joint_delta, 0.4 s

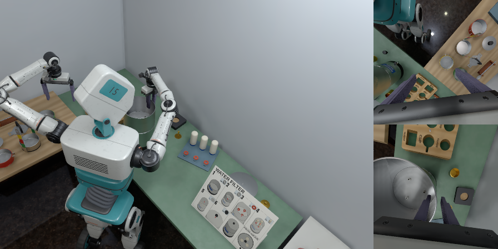R joints 104 2 -102 46 -72 92 -21, 586 -47 268, 0 0 -100, 89 -45 0, 32. L joints 10 116 19 114 -54 104 -131, 302 386 406, 0 0 -100, -32 95 0, 128. Torso joints 354. Base. Camera -756 -521 1586, 69 11 -72, 28 -95 11

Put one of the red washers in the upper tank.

R543477519442514559474500
